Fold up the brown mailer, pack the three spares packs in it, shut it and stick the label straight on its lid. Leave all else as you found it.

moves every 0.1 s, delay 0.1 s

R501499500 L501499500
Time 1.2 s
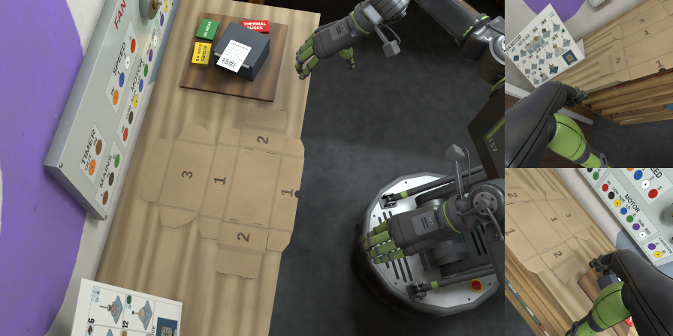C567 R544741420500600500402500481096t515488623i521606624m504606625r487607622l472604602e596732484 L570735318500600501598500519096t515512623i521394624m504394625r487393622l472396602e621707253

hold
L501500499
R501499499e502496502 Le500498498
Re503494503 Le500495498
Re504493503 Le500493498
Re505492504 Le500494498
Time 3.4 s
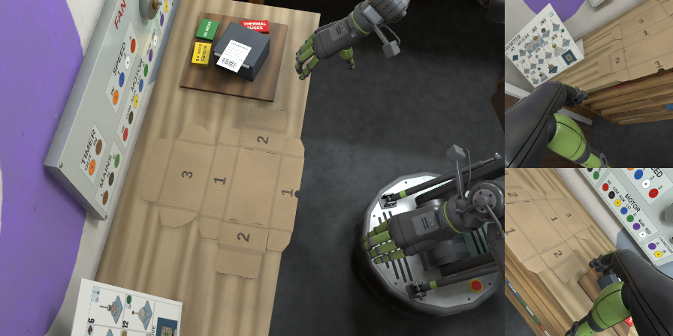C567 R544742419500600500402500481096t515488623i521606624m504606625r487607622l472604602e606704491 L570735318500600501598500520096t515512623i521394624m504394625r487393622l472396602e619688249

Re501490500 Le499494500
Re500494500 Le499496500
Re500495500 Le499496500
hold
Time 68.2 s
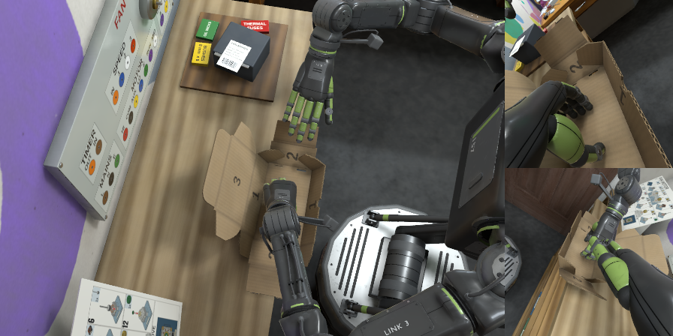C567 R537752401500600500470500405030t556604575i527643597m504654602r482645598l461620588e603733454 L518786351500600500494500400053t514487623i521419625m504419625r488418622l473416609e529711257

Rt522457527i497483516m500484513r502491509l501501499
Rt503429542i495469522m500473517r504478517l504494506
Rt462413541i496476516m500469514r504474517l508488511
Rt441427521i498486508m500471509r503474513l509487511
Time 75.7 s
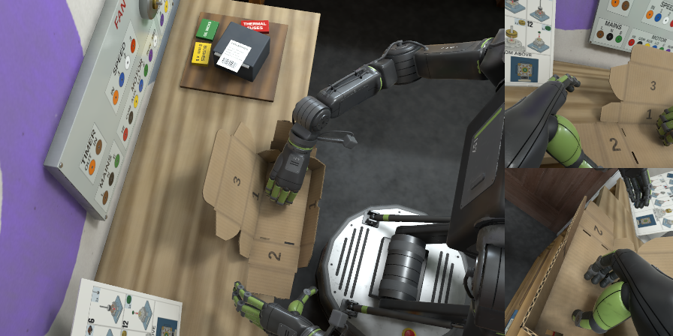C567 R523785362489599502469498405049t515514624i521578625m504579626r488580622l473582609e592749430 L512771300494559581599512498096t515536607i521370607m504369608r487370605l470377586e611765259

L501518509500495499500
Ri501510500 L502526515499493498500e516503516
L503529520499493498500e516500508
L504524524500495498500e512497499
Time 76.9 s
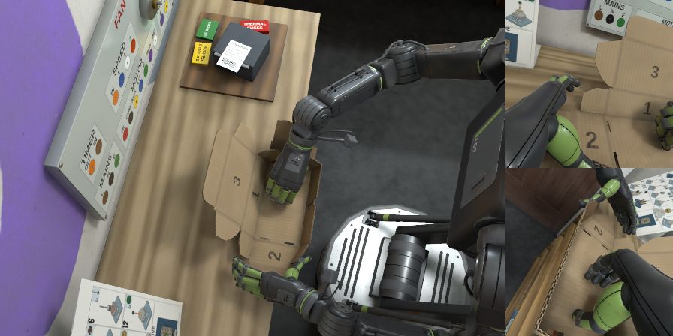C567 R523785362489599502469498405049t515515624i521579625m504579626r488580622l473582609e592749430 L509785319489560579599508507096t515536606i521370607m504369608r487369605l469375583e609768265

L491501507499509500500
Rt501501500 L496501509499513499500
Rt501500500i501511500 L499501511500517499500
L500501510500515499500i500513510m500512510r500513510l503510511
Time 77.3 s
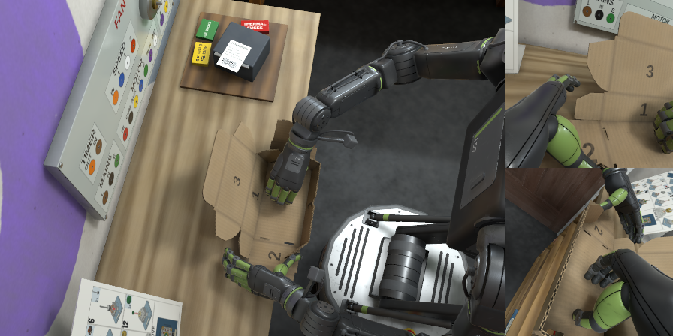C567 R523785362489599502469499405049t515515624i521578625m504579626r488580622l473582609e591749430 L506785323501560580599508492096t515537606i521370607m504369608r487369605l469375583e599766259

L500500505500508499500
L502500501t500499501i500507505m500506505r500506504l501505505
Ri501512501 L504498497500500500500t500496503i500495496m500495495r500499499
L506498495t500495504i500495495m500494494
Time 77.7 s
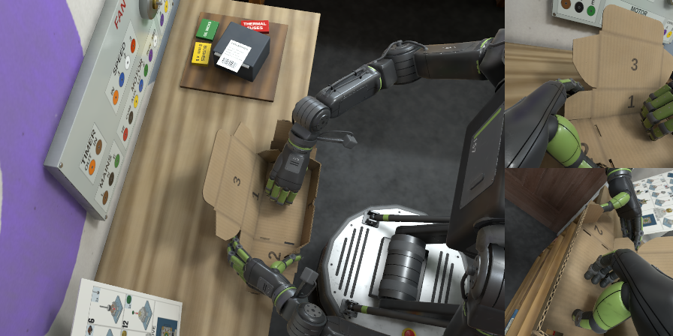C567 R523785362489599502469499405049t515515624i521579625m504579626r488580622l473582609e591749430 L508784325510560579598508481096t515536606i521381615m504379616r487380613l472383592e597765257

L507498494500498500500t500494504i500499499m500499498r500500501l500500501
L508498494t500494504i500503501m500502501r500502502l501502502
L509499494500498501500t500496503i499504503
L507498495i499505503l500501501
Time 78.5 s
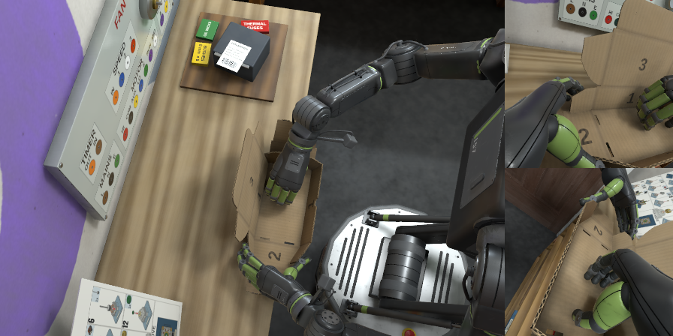C567 R523785362489599502469498405049t515515625i521578626m504579626r488580622l473582609e592749430 L514783320507560579598509485096t515525615i521380614m504378614r487380614l472384593e605764255

Rt500499500 L498499500m500502501r500502501
L499499500t500497502i500503502l500501501
Rt500504500i500503500m500499500 Lt500497502i500504503m500502502r500502501l500502502
Rt500508499i500498500m500498499 L499499501t500496502i500505503m500503502r500503502l500503502
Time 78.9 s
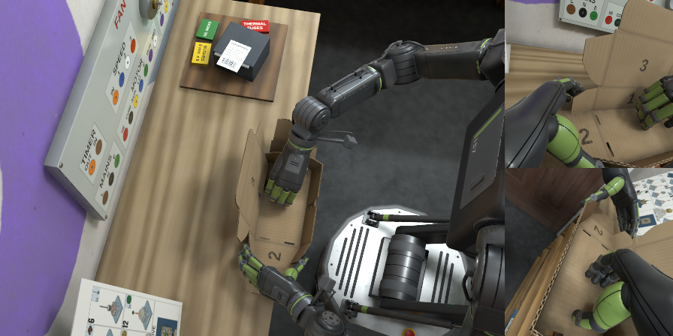C567 R523785362489599502469499405052t515514625i521583626m504579626r488580622l473582609e591749430 L514782320507560579598509485096t515520618i521382615m504380615r488382615l472385594e605764255

Rt501509499i500497500 Lt501495502i500506504m500504503r500504503l500503503
Rt501509499 Lt501495502i500507504m500504503r500504503l500503502
Rt501508499 L500500502t500495501m500504502r500503502l500503502
Lt500495501i500507503m500504502r500503502l500503502
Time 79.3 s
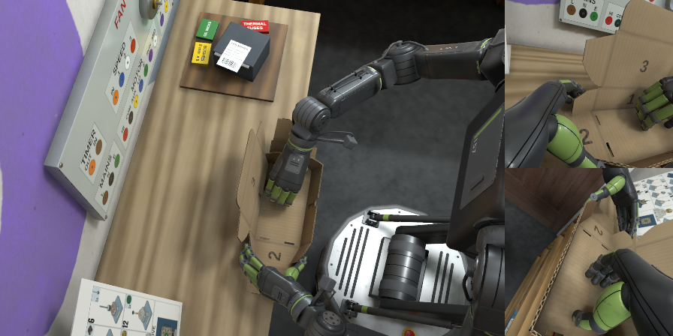C567 R523785362489599502469499405051t515514624i520583625m504577625r488580622l473582609e591749430 L514782320507560580598509485096t515515620i520386619m504384619r488387618l472389598e605764255

Rt501507500i500498500 L500500502t500495502m500503502r500503501l500502502
Rm500501500 L499500502i500506503m500503502r500503501l500502502
L499500502t500496501r500503501l500503502
L499500503t501495501i500506503m500503502r500503502l500503502
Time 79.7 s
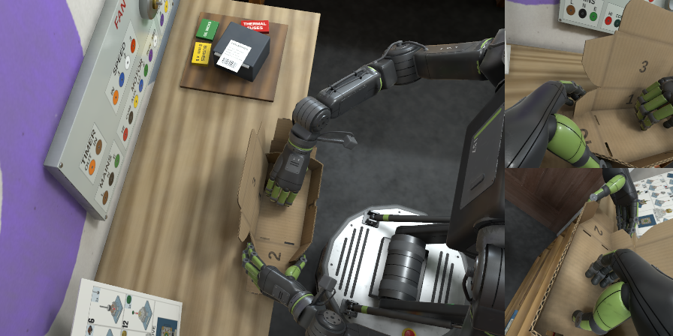C567 R523785362489599502469499405052t514513624i520582625m504578625r488580622l473582609e591749429 L514782320507560580598509485096t515510622i520389621m504389621r488390620l472392600e605764255

Rt501509499 Lt501495501i501506503m500503502r500503502l500503502
Rm500499500 L499499503t501495501i501506502m500503501
Rt501510499i501497500 L499500504t500495501i501506502m500503501r500503500l500502501
L499500504
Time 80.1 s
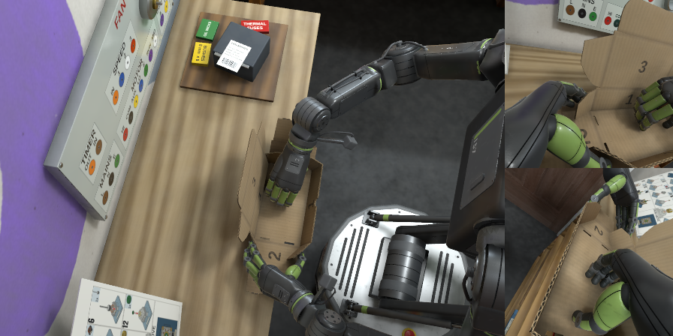C567 R523785362489599502469499405052t515513624i520583625m504578625r488580622l473582609e591749429 L514781321507560580598509485096t515506623i520394623m504392623r488394622l472396602e605764256

Rt501509500i500497501 L499500504t501496501m500502501
L500500504
Rt501508500i500498501 L500500505t502497501i500502501l500501501
L500500506t502498502i500504503m500505502r500504500l500503502
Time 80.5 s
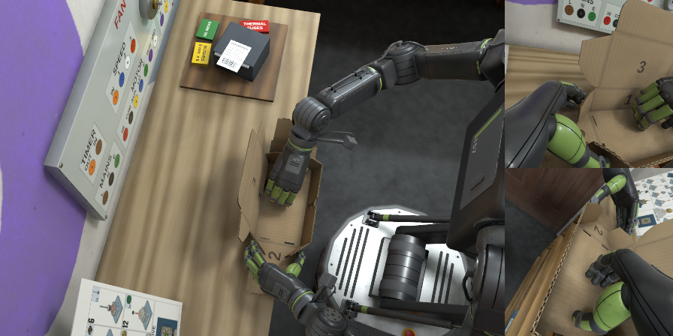C567 R523785362489599502469499405051t514513624i520582625m504577625r488580622l473582609e591749430 L514781322507560579598509485094t514504623i520395624m504394624r488396621l472397603e605765256

L499500507t502496503i500506503m500508502r500508500l500506503
Rt501508500m500501500 L500500512i501508502m500507501r500510500l500508504
L502500518t502494501i501508501m500505500r500508500l500506503
L503500522t501495501i501508501r500502500l500502501
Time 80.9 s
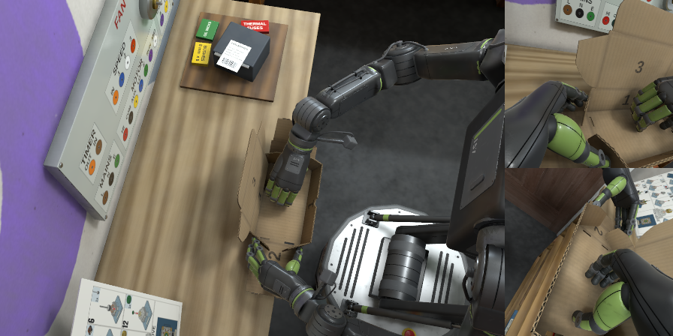C567 R523785362489599502469499405052t514513624i520582625m504578625r488580622l473582609e591749430 L515781324507560579598509485085t514502626i520400626m504402626r488405621l472404606e605765258

L504500522t502495501m500502500
Rt501509499m500499500 L503500519t502495501i501505501
L501500515t502496500i501503500m500502500
L501500512t501496500i500503500
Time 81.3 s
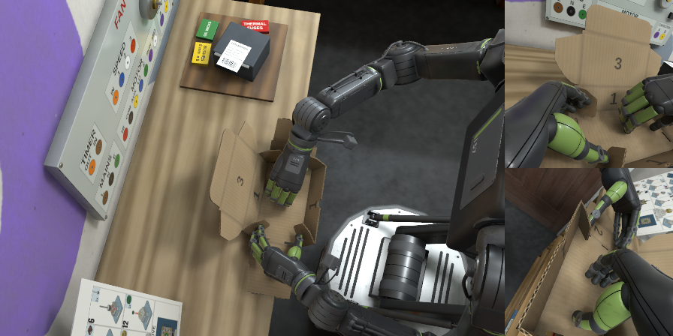C567 R523785362489599502469499405051t514514624i520583625m504578625r488580622l473582609e591749430 L516781332507560579598509484074t514495627i520408627m504404626r488406621l472405607e605767262

Rt501508500 L500500510t501496500i500503500m500502500
L500500508t500496500i500503500m500503500
L500500506t500496500i500503500
Rt501507500m500501500 Lt500497499i500503500m500502500
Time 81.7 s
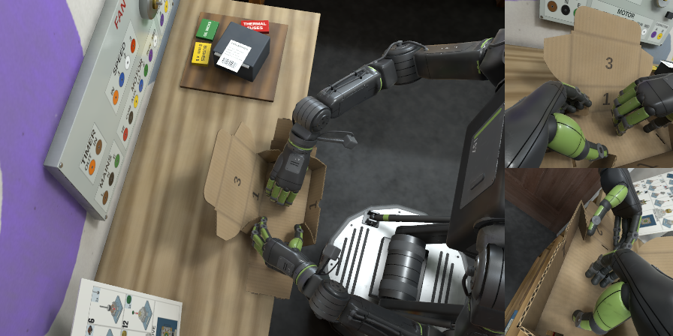C567 R523785362489599502469498405051t514514624i520583625m504577625r488580622l473582609e591749430 L517781336507560579598509484064t515489627i521412626m504408625r488406621l472405607e606768265

Lt500499499i500501500
L497500492t500502499i500499500
L494499477t500505499i500497499m500499500
L492498465t500507499i500496499m500498500
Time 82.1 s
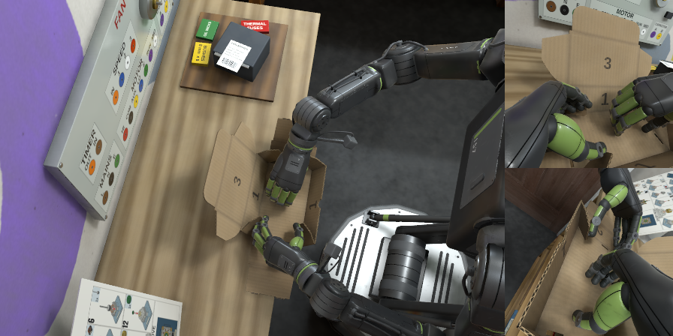C567 R523785362489599502469498405051t514514624i520583625m504578625r488580622l473582609e591749429 L517780334507560579598509484061t515487626i520413626m504409625r488406621l472405607e605767262

L491497461t500507500m500498500e499490477
L492498470t500506500i500497500e500493484
L495500485t500508499i500496500m500498500
hold
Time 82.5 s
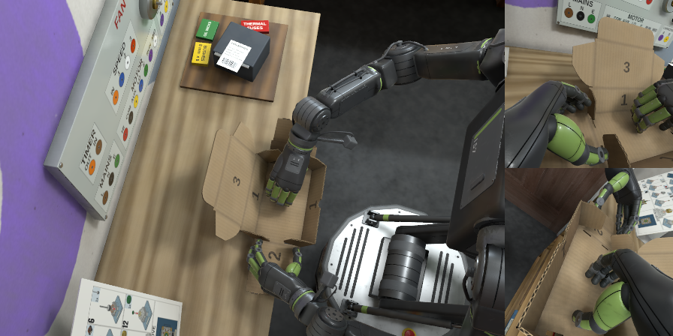C567 R523785362489599502469499405052t514513624i520582625m504578625r488580622l473582609e591749429 L514779319507560580598509485073t515496625i521408626m504407625r488406621l472405607e605764254

hold
L499500501
R499500501500500500500t501508499
hold
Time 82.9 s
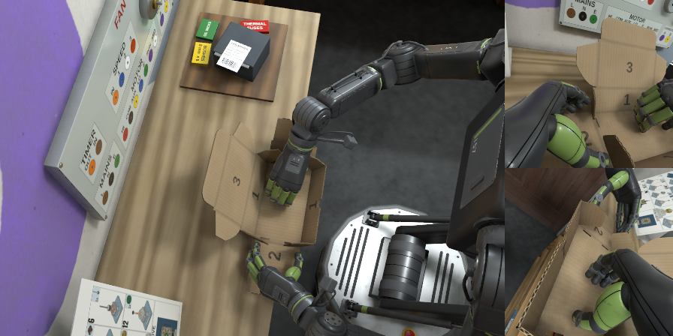C567 R523785362489599502469499405051t514514624i520583625m504578625r488580622l473582609e591749430 L514779319507560580598509485080t515501624i521406626m504406625r488406621l472405607e605764254

Ri501497500
Rt500501500
R501501501 L501499500
Rt500493501m500501501
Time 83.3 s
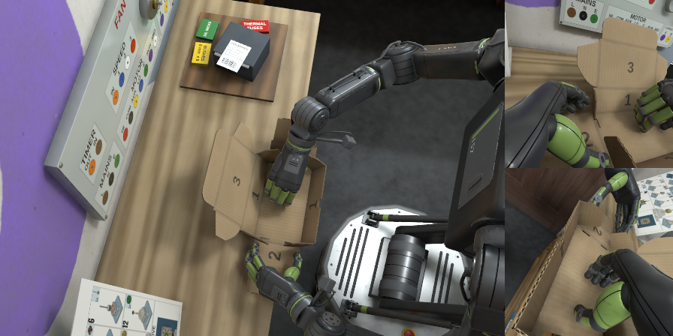C567 R522785362489599502469498405043t515521623i521580625m504578625r488580622l473582609e591749429 L513780319507560580598509485080t515501624i521406626m504406625r488406621l472405607e605764254

R501506503501500499500 L500499501
R502513506502500499500i500499500 L500499502
R502516507503500499500t500494501i500499500 L500499503
Rt499493501
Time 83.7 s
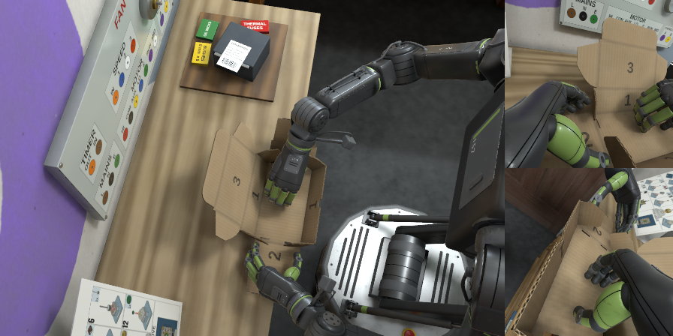C567 R522785362488599502469498405045t515519624i521580625m504579626r488580622l473582609e591749429 L513779319507560580598509485080t515501624i521406626m504406625r488406621l472405607e605764254

R502516507502500498500t499491501
Rt500490501
Rt500489501i500498501
Rt500488501i500497501
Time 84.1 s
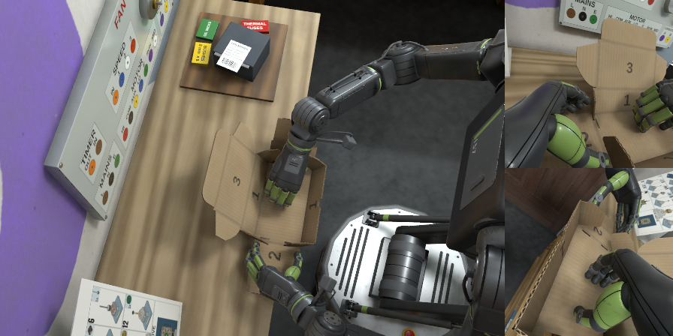C567 R522785362489599502469498405045t515519624i520580625m504579626r488580622l473582609e591749429 L513779319507560580598509485080t515501624i521406626m504406625r488406621l472405607e604764254

Rt500487501
Rt500487501 L498500502
Rt500486501i501498500 L497501503
Rt500485501
Rt500484501 L499500502
hold
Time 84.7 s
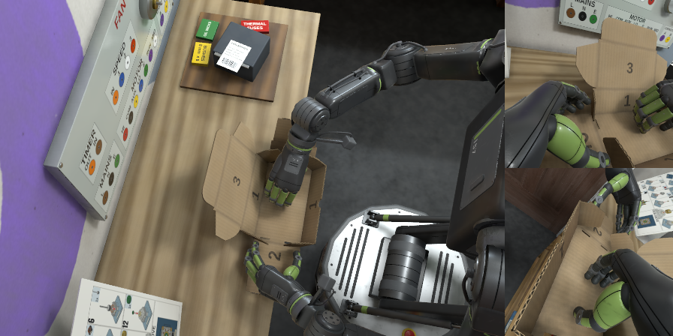C567 R522785361489599502469498405046t515518624i521579625m504579626r488580622l473582609e591749429 L513780320507560580598509485080t515501624i521406626m504406625r488406621l472405607e604764255

Rt500483501 Lt500505500i500494500m500494500r500494500l500495498
Rt500482500 L498500501t500515497i501483496m500482497r500482497l500488493
Lt500520493i500479491m500478492r500480495l500482489
Rt500481500 L496501502t498517493i500484492m500483493r500487495
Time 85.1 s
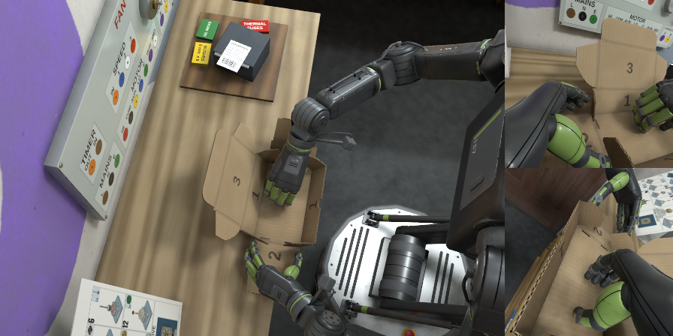C567 R522785361489599502469499405048t515516624i521579625m504579626r488580622l473582609e591749429 L513780320507560580598509485096t515511623i521394623m504393624r488393620l473398603e604764255

L495502503500501499500t497510494i500491494m500491495r500491495
L494502503
Rt501491500 L493502503t502502498i500499499l499496497
Rt501495500 L492502503500501500500
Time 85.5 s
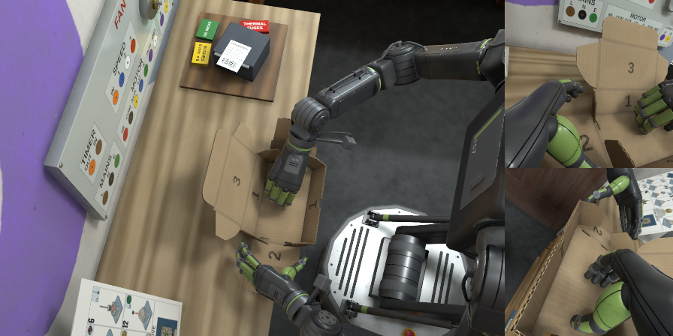C567 R522785362489599502469498405059t514505625i521580625m504579626r488580622l473582609e591749429 L511780320508560580598508484096t512524616i521381616m504381617r488381614l473387596e601764255

Rt501499500 L492502503t502501500l499497497
Rt502501500i501497501 L492502503499501500500
Rt502503500 L492503503499501499500
Rt502505500 L493503503500502499500
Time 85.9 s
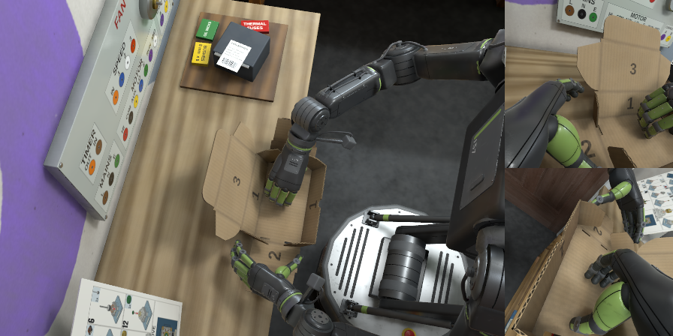C567 R522785362489599502469498405060t514504625i521581625m504579626r488580622l473582609e591749430 L508781321510560579598508482096t515525616i521381616m504380617r488381614l472384593e597765256

Rt502506500 L493503503500502500500
Rt502508499i500495500 L494503503
Rt502509499i500494500 L495503503500501500500
Rt502511499 L496502503500502499500
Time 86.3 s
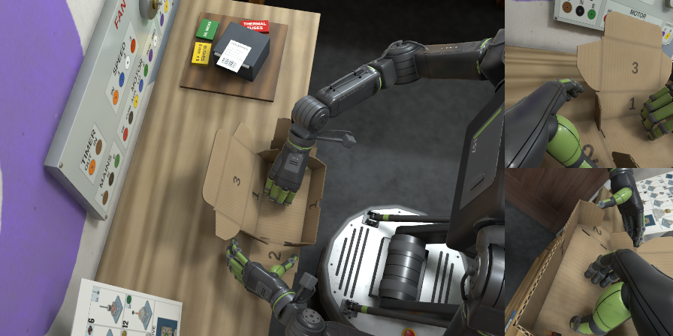C567 R522785362489599501469498405060t515506624i521582625m504579626r488580622l473582609e592749430 L506782322512560579598508480096t515525616i521381616m504380617r488381614l471384593e594765256

Rt502512500i500493501 L497502502499503499500t500505497i500494495m500494495r500494495l499495495
Rt502512500i500492500 L499503502t500506496
Rt502512500i500491500 L501503503500503500500i500495497r500495496
L502502507500506501500t500502498
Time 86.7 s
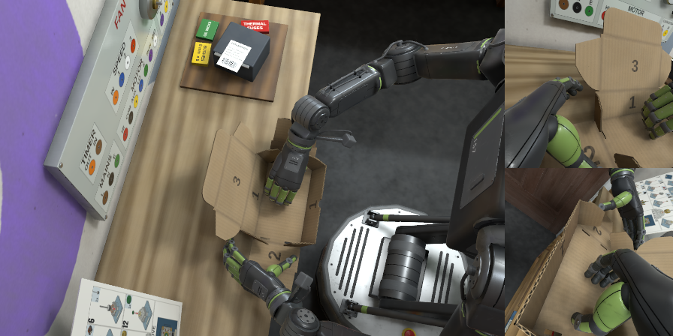C567 R522785362489599501469497405054t515511624i521582626m504579626r488580622l473582609e592749430 L506784323515560578597507477096t515530613i521376612m504375613r488375610l471379588e592764256

Rt501510500 L502502510499510501500
Rt501509500i500490500 L503504512499511501500
L503504512499510501500t500504496i500495495m500495496r500495496l499496495
Ri499490499 L508503508499506501500
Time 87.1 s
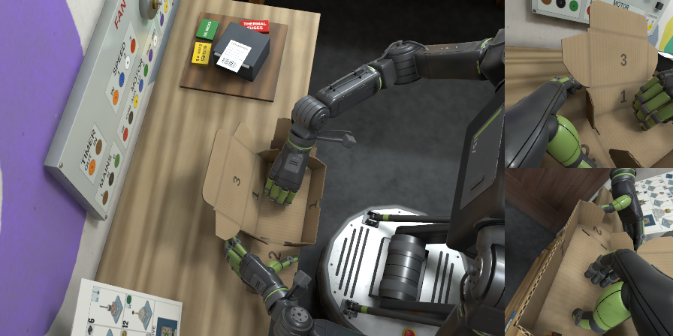C567 R522785362489599501469498405049t516516624i521581626m504579626r488580622l473582609e591749430 L508785327524561575593508463096t515532611i520375611m504374612r488374609l470379588e587764256

Ri499490499 L513501504499502501500t500504496i502495495
Rt500505500i500490499 L520501501i503497497
Ri500489499 L521501500498499500500
Rt501504500 L516501501499497500500
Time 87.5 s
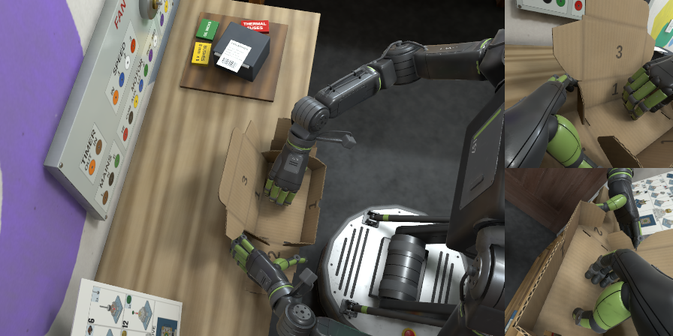C567 R522785362489599502469498405048t515516624i520581625m504579626r488580622l473582609e591749429 L514786327526562574592509461096t515536607i521368605m504370608r488369605l469375583e594764254

Ri501489499 L510501504499495500500
Rt501503501i501489499 L506501509500490499500i501503503
L504500512500487499500t500496504i500504503m500506505r500507505l502505506
Ri501489499 L503499511500487499500t500488509m500512510r500513510l503510511
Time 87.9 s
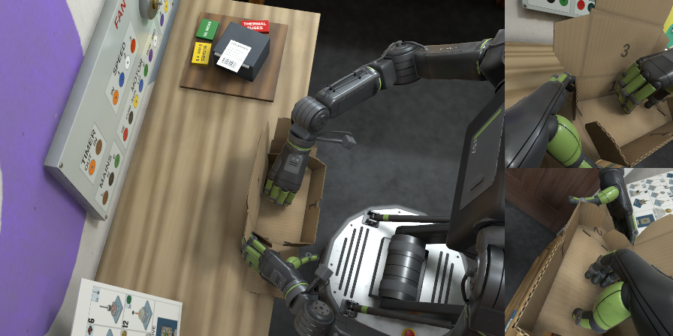C567 R522785362489599502469499405048t515516624i521579625m504579626r488580622l473582609e591748429 L518786329518563576596508471096t515536607i522367604m504370609r488370605l469375583e602765257

Rt500502500 L502499509500490498500t500488509i499503503m500512509
L500498507499493498500t500494505i500503503m500500499r500501501l500501501
Rt500501500 L498498506499495497500t503499500i500505504m500500497
Ri500494500 L496497505500496496500t504493503i500508505m500502499
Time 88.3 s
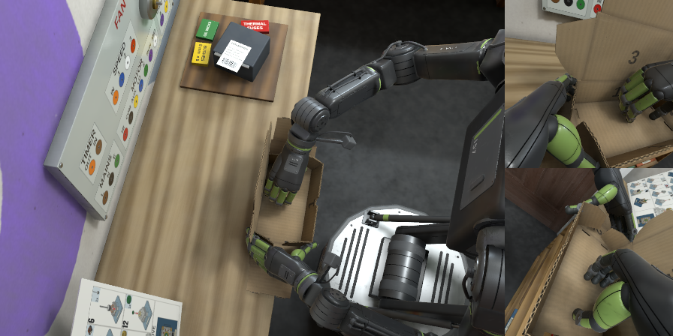C567 R522785362489599503469499405047t515515625i521576625m504579626r488580622l473582609e591748429 L518785331509563577599506484096t512528614i521370607m504375614r488379613l472382592e607767262

Ri500495500 L495496504500497496500t505489505i499509505m500504501
Ri500496500 L495496503499498497500i499505503
Rt501502500 L495496502499498497500t505490505i499506504m500504502r500502502l501502502
Ri500497501 L495496502m500504502
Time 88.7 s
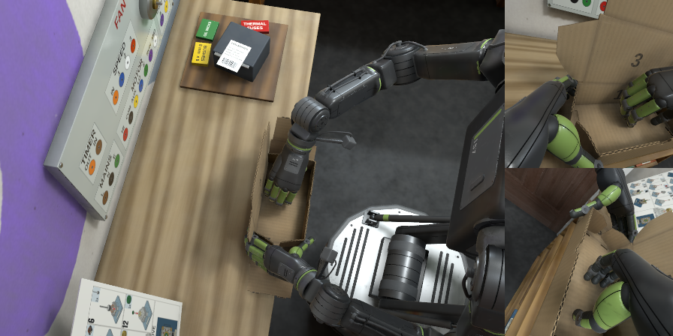C567 R522785362489599503469499405047t515515624i521576625m504579626r488580622l473582609e591748429 L517784332509563577599501488096t513521617i520377611m504379614r488377611l471381590e606768264

Ri500497501 L495497502500499498500t503494503i500505503r500503502l501503503
Ri500498501 Lt503494502i500506503m500504502r500503502l500503503
Rt501501500 Lt502493503i501506504m500504503r500504502l500503503
Rt502501500i500499500 Lt502493503m500504503r500503502l500503502
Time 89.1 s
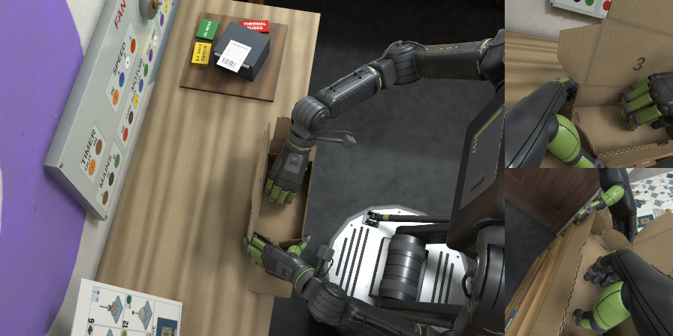C567 R522785362489599502469498405047t515515624i521576625m504579626r488580622l473582609e591749430 L516783332509563577599499489096t514515619i520382614m504383616r488381614l472385594e605768264

Rt502500500i500500501 Lt502493502i501506503m500505503r500503502l500503502
Lt503492502i501507503m500506503r500503502l500503502
Ri500501501 Li501506503m500506503r500503502l500502502
Rt502500501 Lt502496502i501504503r500503502l500502502
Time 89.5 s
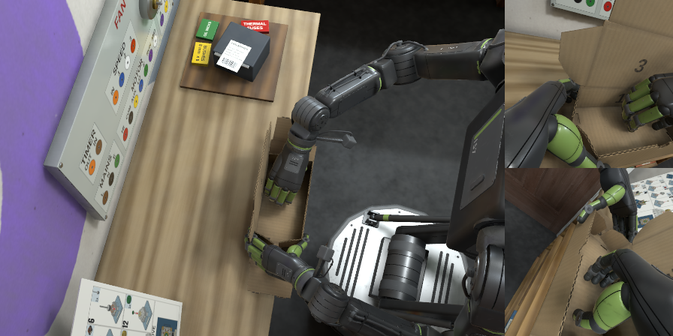C567 R522785362489599501469498405047t515515624i521576626m504579626r488580622l473582609e591749430 L516783332509563577599499490096t514513621i520385616m504385619r488385617l472389597e605768264

Ri500502500 Lt502498501i501502502l500502502
Ri501503500 Lt501501500i501501501m500505502r500502501l500502502
Ri501503500 Lt501503499i501500501m500504502r500502501
R502515505t502493501i500508501m500505500r500504500l500505500 Lt498502499i501500500m500502501r500501501
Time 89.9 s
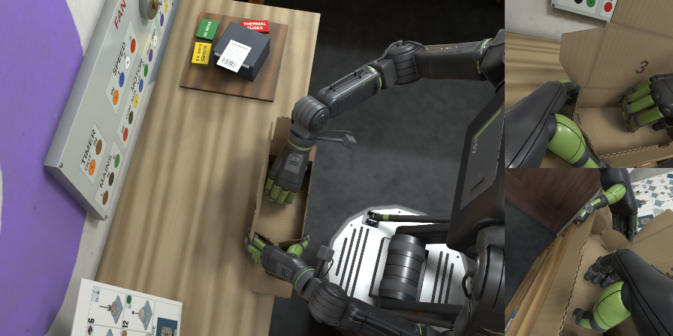C567 R522785362489599502469499405047t515516624i521577625m504579626r488580622l473582609e591748430 L516783332508563577599500490096t514515620i520384617m504386620r488388619l472391599e605768264

R502506504t502488500i500513500m500508499r500507500 Lt500499500m500501500r500499500l500499500
R502493504t502486500i500514500 Li500500499m500499498r500498499l500498498
R502475503500500499500t501489500i501514500m500503500 L501500502t499501500i500498499m500497498r500496497l500497497
R504456503498499500500t499499500i500504500 Lt499501500i500498499
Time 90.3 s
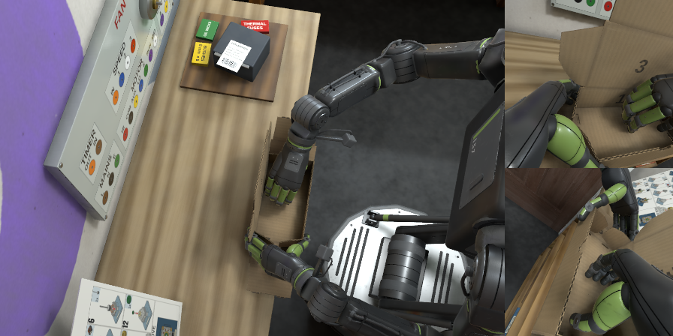C567 R523783364491599503469500405068t517505625i521589625m504586625r488587622l472587609e590747431 L516783332509563577599499489096t513516620i520383616m504385619r488387618l473392599e605768264

R512445507496497500500t498503499i500497500 Li500499499m500499499
R517441512494495499500t499504500i500495500
R515451519494495499500 Lt499499500
R511464529495495500500
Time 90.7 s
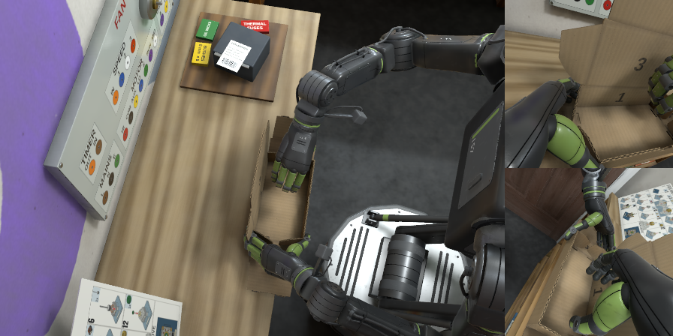C567 R527761367491600496474494404066t515506624i521588625m504587625r488587622l472587609e589740438 L516783332509563577599499489096t512518619i520381615m504383618r488384616l473391599e605768264

R511477548497496500500 Lt499498500
R512486565498497500500 Li500501500
R514496571497498500500
R514505568494499501500
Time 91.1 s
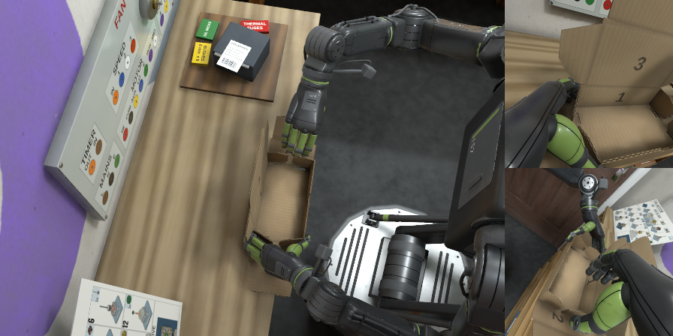C567 R532752389491599491479489403065t515507625i521587625m504587625r488587622l472587609e601735451 L516783332510563577599499489096t511517619i520381615m504383618r488384616l473391599e605768264

R510516552491499502500
R506526535488499502500 Li499501501
R501535519488499501500 Lt501499500
R499538508489499501500
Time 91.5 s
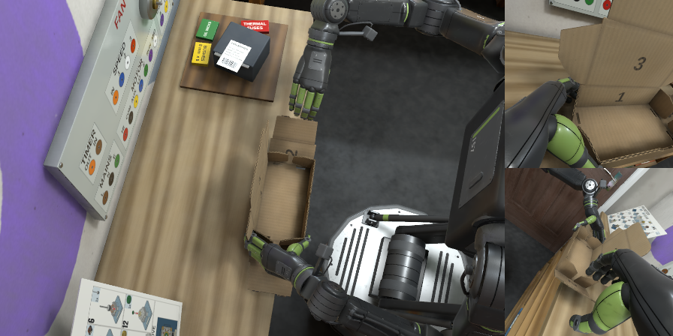C567 R535761409488596476481474405065t515507625i521587625m504587625r488587622l472587609e614739454 L516783332509563577599499489096t511517619i520381615m504383618r488384616l473391599e605768264

R499525502493500500500
R500509500498500500500 Lt499498500i500502501
Lt498498501l499496497
Lt498498501i501502501
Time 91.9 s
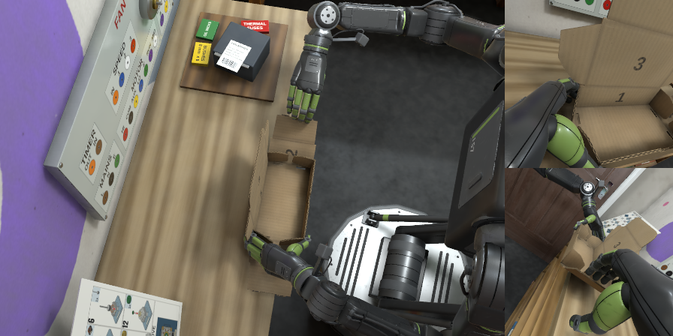C567 R535769410488594468481466408065t515507625i521587625m504587625r488587622l472587609e615742452 L516783332509563577599499489096t511516618i520381615m504383618r488384616l473390598e605768264

Lt498498501l499498498
hold
Lt499497501
Ll500497498
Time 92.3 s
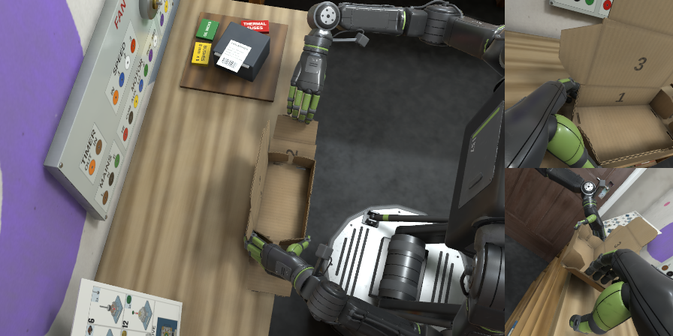C567 R535769410488594468481466408065t515507625i521587625m504587625r488587622l472587609e615742452 L516783332509563577599499489096t510517619i520381615m504383618r488384616l472390598e605768264

L501500499
R501498500 L502499498t499496501l500498498
hold
Lt500496501
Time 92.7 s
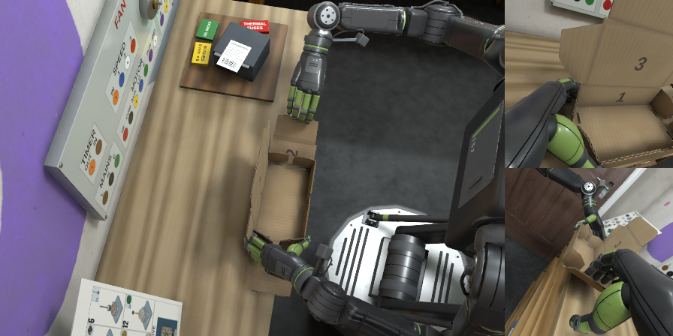C567 R535769410488594468481466408065t515507625i521587625m504587625r488587622l472587609e615741452 L516783332509563577599499489096t509516619i521381615m504383618r488384616l473389597e605768264

Ll499497498
Li499502501
R502499501 Lt500496502l499498498
R503498510498500501500 L501499499
